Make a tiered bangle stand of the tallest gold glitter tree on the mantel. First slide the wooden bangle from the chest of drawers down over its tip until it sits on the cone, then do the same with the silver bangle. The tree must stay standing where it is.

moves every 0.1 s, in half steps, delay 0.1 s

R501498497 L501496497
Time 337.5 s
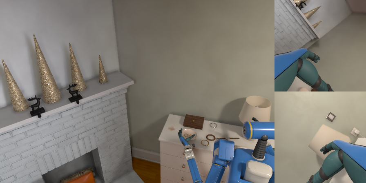C529 R718790621445485582582510556096t515488623i521606624m504606625e762865547 L589816623555483582583512446096t515512623i521394624m504394625e598850493

Rm500498500
Ri498500500m500481499
Ri496500500m500456485
Ri495500500m501445462
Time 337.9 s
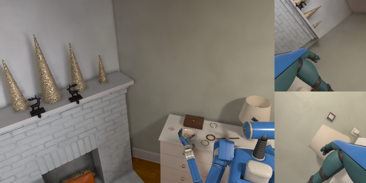C529 R718790621445485582582510556096t515488623i520606624m504594625e762865547 L589816623555483582583512446096t515512623i521394624m504394625e598850493

Rm502459456
Ri498500500m502482469
Rm501496487
Rm500499494
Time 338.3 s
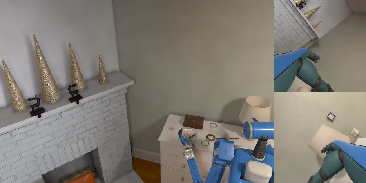C529 R718790621445485582582510556071t515488623i516605624m506544580e762865547 L589816623555483582583512446096t515512623i521394624m504394625e598850493

Rt500501500i499499500m500500495
Rt500511501i499489501 L507508508499502503500
Rt500514501e513492502 L512522525495504506500
Rt500513499i500486496 L527538546490508509500
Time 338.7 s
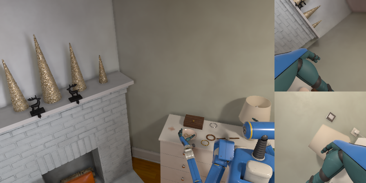C529 R718790621445485582582510556061t515494624i515598625m506544574e762865547 L590817625556485581583512445096t515512623i521394624m504394625e598851494

Rt500511493i500487489 L547548561486512515500
Rt500513485i501486483 L560552571483516520500
R501496497t500511485i501489487 L567550571479518521500
Rt501511489i502490493 L570548570478518524500
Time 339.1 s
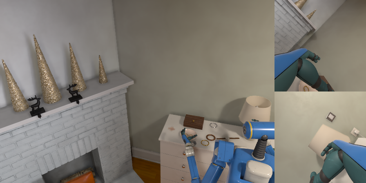C529 R718790621445485582582510556034t516512614i515579611m506543574e764864547 L600828638564500576576515436096t515512623i521394624m504394625e596860506

Rt501511495i501490499 L574544567478518524500
Rt501510498i501489500 L579538563478520524500
Rt500505499i500499499 L583534558478520524500
Rt501506498i501495497m500500498 L589532549476520524500
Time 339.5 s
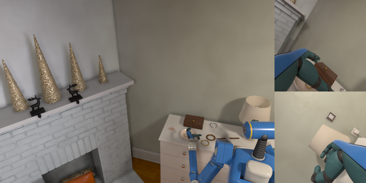C529 R718789621445485582582510556016t517524607i517567608m506543574e764864548 L616839652573523565563516424096t515512623i521394624m504394625e592867524

Rt501505500i500497500m500500501 L594528539478518524500
R503498495t500499499i501494499m500500499 L598530532480518523500
Rt500505497i502488496m500500498 L599534527480518523500
Rt500499500i500499500m500500501 L590544526483514518500
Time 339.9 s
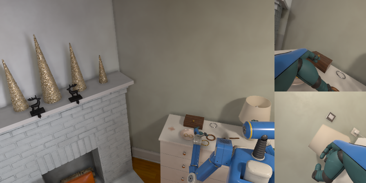C529 R718790621445485582582510556010t517528606i518563606m506543573e764864547 L636848661575544550550513414096t515512623i521394624m504394625e591870543

Rt501507499i501496499m500500499 L580556527487510512500
Rt501500501i499506503m500500502 L570568528494506508500e532518536
Rt500500501 L559574527497504505500e538522520
L543566522e540522506
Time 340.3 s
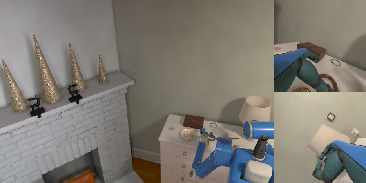C529 R718790621445485582582510556005t518532605i518561606m506543573e764864547 L652861667573555541543510410096t515512623i521394624m504394625e596873555

L530552514e534516500
L516530505e518508496
L506512500e506504500
hold
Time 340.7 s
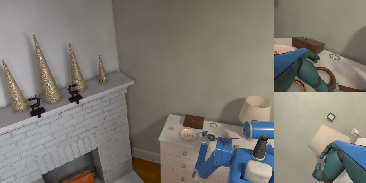C529 R718790621445485582582510556008t518531606i518564607m506543574e764864547 L658871670573555540542510410096t515512623i521394624m504394625e602876555

hold
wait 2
L501494497
R502494493 L501492496
L501492496
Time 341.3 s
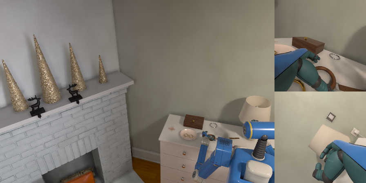C529 R718790621445485582582510556008t517531606i518564607m506543574e764864548 L658872670573555540542509410096t515512623i521394624m504394625e603876556

hold
hold
hold
L504500499501500497500
L506504500
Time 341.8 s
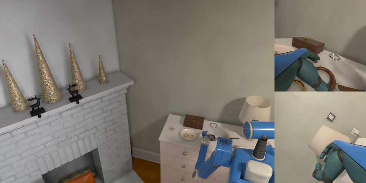C529 R718789620445485582582510556008t517531606i518564607m506543574e764864548 L658871670573555540543509410096t515512623i521394624m504394625e603876556

L506506500
L506506500
L506506500
L504506499
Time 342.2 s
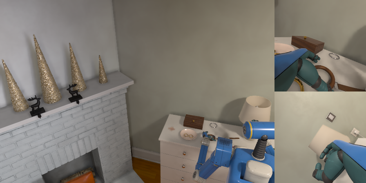C529 R718789620445485582582510556008t517531606i518564607m506543574e764864548 L659873670574554540543509410096t515512623i521394624m504394625e604877555

L501508497
L499508496
L499508498
L501508497
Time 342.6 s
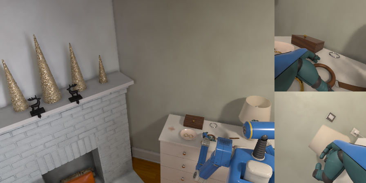C529 R718789620445485582582510556008t517531606i518564607m506543574e764864548 L659875670574554541543509410096t515512623i521394624m504394625e604877555

L501508497
L501496497
Lt497500500
hold
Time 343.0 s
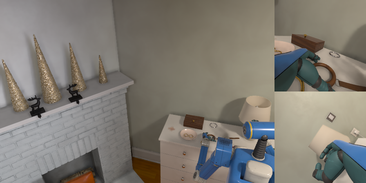C529 R718789620445485582582510556008t517531606i518564607m506543574e764864548 L659876670574554540543509410096t516512623i521394624m504393625e604877554

hold
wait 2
Lt499491501i500509501m500510500
L502498499498500501500t499488501i500512501m500512500
Lt499492501i500506500m500511500
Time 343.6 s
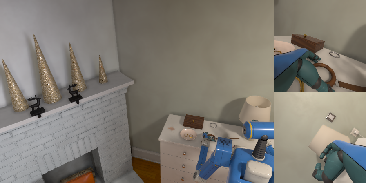C529 R718789620445485582582510556008t517531606i518564607m506543574e764864548 L659876670574554540543509410094t516508624i521400626m504399625e605877555

L500500500t499494500i500504500m500505500
Li500501500m499501500
Lt499492501i500504501m499502500
Lt499491501i500504500
Lt499491501i500505500m499505500
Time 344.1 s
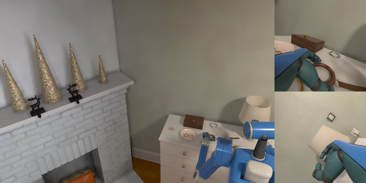C529 R718789620445485582582510556008t517531606i518564607m506543574e764864548 L659876671574554540543509410082t516502624i521406626m505402625e604877555

hold
hold
hold
R506514511e522498489 L499490498501500502500
R511530522497500497500e533500479 L497482497
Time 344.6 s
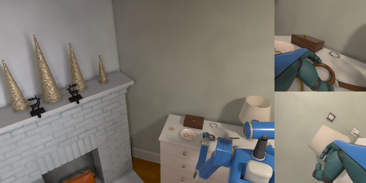C529 R718789620445485582582510557008t517531606i518564607m506543574e764864548 L659876671574554540542509410079t516501624i521411626m505402625e604877555

R517536526488496487500e540490487 L494470495
R517530522479494479500e543476503 L492462494
R517522515475494474500 L486440490
R518516509474494472500 L483420485
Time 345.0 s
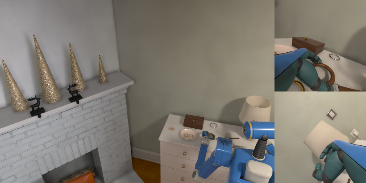C529 R721797626442500582581507558008t517531606i518564607m506543574e772862546 L658870670573555540543509410079t516500624i521411626m504402625e603876556

R518514498474492472500 L477400482
R518512490475492474500 L479394481501502497500
R516512484475494474500e540458513 L481390481503504495500
R515512483475494474500e548446512 L482388483503504495500
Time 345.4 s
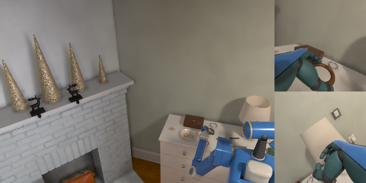C529 R724802626440526576579502561008t517531606i518564607m506543574e780854549 L653849667574554540542509410079t516500624i521411626m504402625e597873561

R514514479474492472500e543448509 L484386488503504495500
R515514474474492472500e532456509 L487388492503504495500
R514516472475494474500e524464509 L490384488504506492500
R512518471475494474500e518464511 L493384483504506492500t499493501m501507501
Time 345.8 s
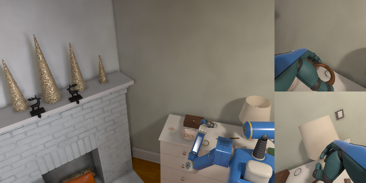C529 R728807621444550566576499565008t517531606i518564607m506543574e788844551 L650826665577550539540509409079t516500624i521411626m504402625e591865572

R509518470475492474500e518462511 L493384479504506492500
R509520468475492474500e525452507 L496384474504506492500
R511522467474494472500e531442505 L499386465504506492500
R513524467474494472500e535436499 L501388458504504492500
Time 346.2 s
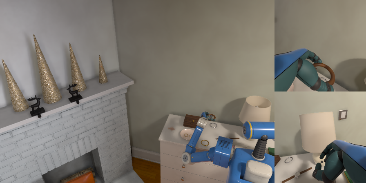C529 R730812615453571552572497569008t517531606i518564607m506543574e793836553 L649802661582545536536509407079t515500625i521411626m504402625e587855586

R511524467475492474500e530438497 L503394451501504491500
R509524470475492474500e527438498 L506394446503506491500
R511524474475494474500e520438502 L507398443504506492500
R510524480475494474500e516436503 L508400445504506492500
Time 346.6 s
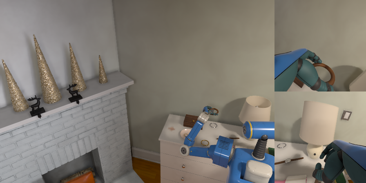C529 R732818609465586538568496573008t517531606i518564607m506543574e799823552 L649782652585540535534509406079t515500625i521411626m504402625e584841597

R510522484475494474500e509440508 L505398450502506493500
R511524488475492474500e502440508 L504398455502506493500
R511526488473492473500e504438507 L503394457503506495500
R513526488475494474500e497446509 L502398461503504495500
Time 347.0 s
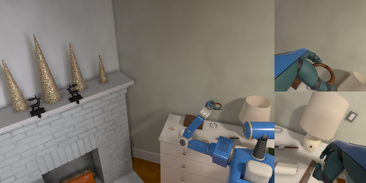C529 R735825605483597517563497577008t517531606i518564607m506543574e802810553 L651758640589534531530509405079t515500625i521411626m504402625e581823604

R512528486478494476500 L500414468503502495500
R512528486479494479500 L501436477503502497500
R508516491488496487500e500460500 L500464487e495474497
L501486496e497494499
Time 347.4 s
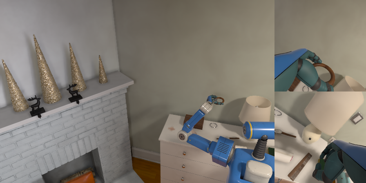C529 R738831602499600501560500580008t517531606i518564607m506543574e801803555 L651742635590532530529510405079t515500625i521411626m504402625e579806605

R501496497500500500500 Le499498498
R501498496
hold
B500505502
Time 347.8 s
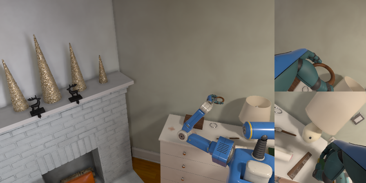C529 R738831602500600500560500580008t517531606i518564607m506543574e801798555 L650742635590532530529510405079t515500625i521411626m504402625e578804604

B500513506
B499523510
L484502503499500498500 B498532515
B498540519
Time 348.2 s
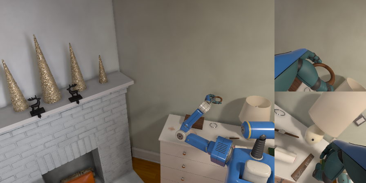C529 R732832605499600500558500582008t517531606i518564607m506543574e795798559 L644741636589532532531510405079t515500625i521411626m504402625e572804605

L480502504 B498548522
B498554524
B497559527
B496563530
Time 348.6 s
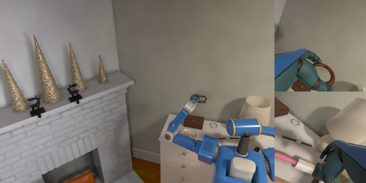C529 R703832618500600500552500586008t517531606i518564607m506543574e773798575 L613742643587531538537510408079t515500625i521411626m504402625e548805606

B496565531
B496568532
B496567531
B496567531
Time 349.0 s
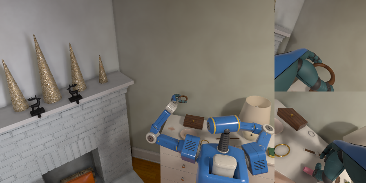C529 R665831631500600500543500590008t517531606i518564607m506543574e740798594 L573742647583531547546510412079t515500625i521411626m504402625e512804604

B496564530
B497561529
B497557527
B498550523
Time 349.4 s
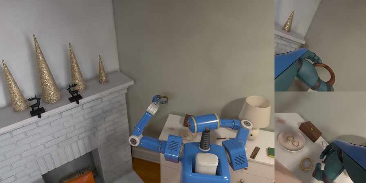C529 R627831640500600500535500594008t517531606i518564607m506543574e705798610 L534742648578531554554509416079t515500625i521411626m504402625e477804599

B498542520
R511498496 B498536517
B499527513
B499518508
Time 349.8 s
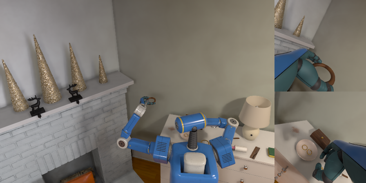C529 R603831644500600500530500596008t517531606i518564607m506543574e681798619 L509742646575531558559509419079t515500625i521411626m504402625e454804593

B500508504
hold
hold
hold
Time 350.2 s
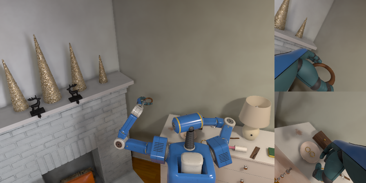C529 R599831644500600500528500596008t517531606i518564607m506543574e676798621 L505742645574531559559510420079t515500625i521411626m504402625e448803591

hold
hold
R510502512e513486489
R532510528e538472473
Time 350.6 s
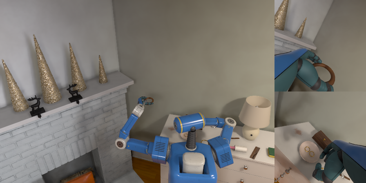C529 R600832645500600500528500596008t517531606i518564607m506543574e675798621 L506742645574531559559510420079t515500625i521411626m504402625e449804592

R558516543e558462457 L505496496
R576520554e562482451
R584524559e558502450
R583526564
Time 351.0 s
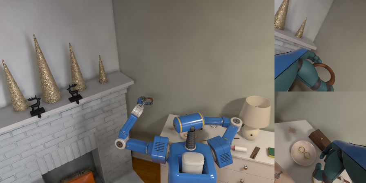C529 R612836655500600500529500596008t517531606i518564607m506543574e685793614 L506742645574531559559510420079t515500625i521411626m504402625e448804592

R579524563
R579524563e531528467
R579524563
R581526564
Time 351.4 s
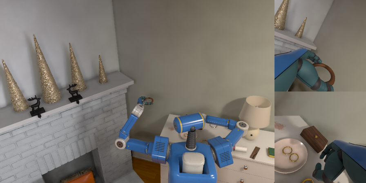C529 R627841667500600500528500596008t517531606i518564607m506543574e695796605 L506742645574531559559510420079t515500625i521411626m504402625e449804592

R581524564
R579524563 Lt501493500m500507500
R581524563
R578524561
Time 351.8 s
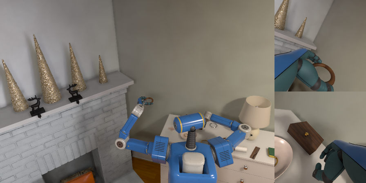C529 R646847683500600500528500596008t517531606i518564607m506543574e698800600 L506742645574531559559510420078t516500624i521411626m504402625e449805592

R579524563
R579524565
R579526563e490508514 Lt499494501m500505500
R576528562502498499500
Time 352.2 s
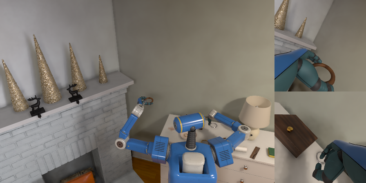C529 R662853697500600499528501596008t517531606i518564607m506543574e698803600 L506742645574531559559510420078t516500624i521411626m504402625e449805592

R571540557
R564558549 Lm500507500
R544572532 Lt499493500
R525578519
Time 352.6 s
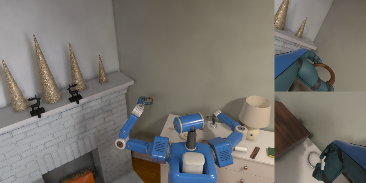C529 R677864709500600500528500596008t517531606i518564608m506543574e695807604 L506742645574531559559510420079t516500625i521411626m504402625e448804592

R511566507
R502544499 Lm501507500
R499522496 Lt499494501m501506500
Lt499495501m501505500
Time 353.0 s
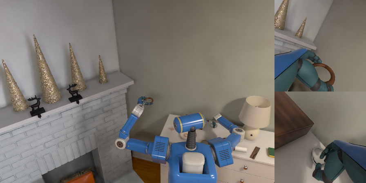C529 R679877711500600500528500596008t517531606i518564608m506543574e692814606 L506742645574531559559510420078t516500624i521411626m504402625e448804592

Li500499500
Lt500494500i500500501m500506500
R501498497 Lt500493500i500501500
R504500499500502500500 Lm500507500
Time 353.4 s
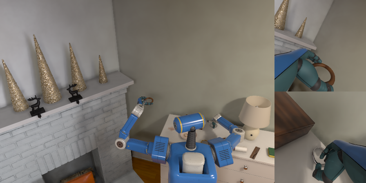C529 R679877711500600500528500596008t517531606i518564608m506543574e692815606 L506742645574531559559510420079t515500624i521411626m504402625e448804592

R506502498 Lt500493501
R504506499 Lm500506500
R501508497 Lt500495501i500498500m500505500
R501508497
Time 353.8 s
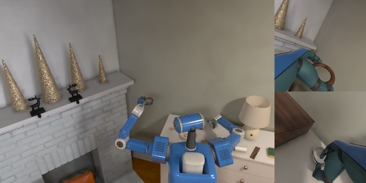C529 R679878711500600500528500596008t517531606i518564608m506543574e691815606 L506742645574531559559510420078t515500624i521412626m504402625e448804592

R501508497 Lt500494500i500499500m500506500
R501508497 Lt500493500i500501500
R499508498
R499508498 Lt500493501m501507500
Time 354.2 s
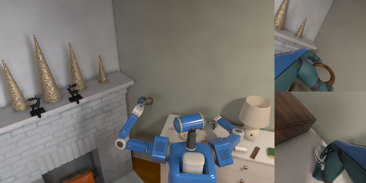C529 R679880711500600500528500596008t517531606i518563607m506543574e691817607 L506742645574531559559510420079t515500624i521411626m504402625e448804592

R501498497 Lt500495501i500499500m501505500
Lt500496501
hold
Ri499500501 Li500499500
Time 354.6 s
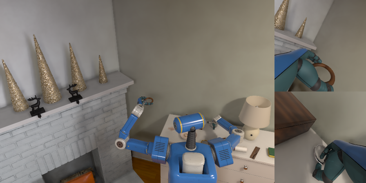C529 R679881711500600500528500596007t517531606i518563607m506543574e691817607 L506742645574531559559510420079t515501624i521411626m504402625e448805592

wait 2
Rt500502500i500498501 Lt500494500m500505500
Rt500505500i500495500 Lt500492500i500502500m500506500
hold
Ri501495500 Lt500493501
